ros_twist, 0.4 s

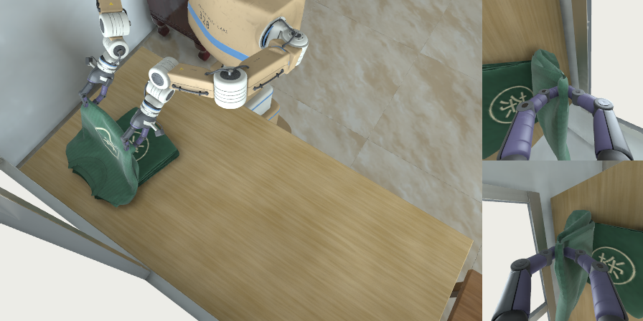R 603 -115 1021, 74 0 -67, -67 0 -74, 3, tips 0 -12 144, 0 8 144. L 603 114 1021, 74 0 -67, 67 1 74, 3, tips 0 10 144, 0 -9 145. Base. Camera 699 738 2117, -28 -28 -92, -72 69 1

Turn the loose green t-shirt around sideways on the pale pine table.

right_twist: {linear: {x: 0.034, y: 0.000, z: 0.092}, angular: {x: 0.00, y: -0.04, z: 0.00}}
right_gripper: {position: 0.000}
right_thumb: {thumb_x: 0.000, thumb_y: 0.000, thumb_z: 0.000}
right_index: {index_x: 0.000, index_y: 0.000, index_z: 0.000}
left_twist: {linear: {x: 0.035, y: 0.002, z: 0.092}, angular: {x: 0.00, y: -0.04, z: 0.00}}
left_gripper: {position: 0.000}
left_thumb: {thumb_x: 0.000, thumb_y: 0.000, thumb_z: 0.000}
left_index: {index_x: 0.000, index_y: 0.000, index_z: 0.000}
cmd_vel: {linear: {x: 0.000, y: 0.000}, angular: {z: 0.000}}
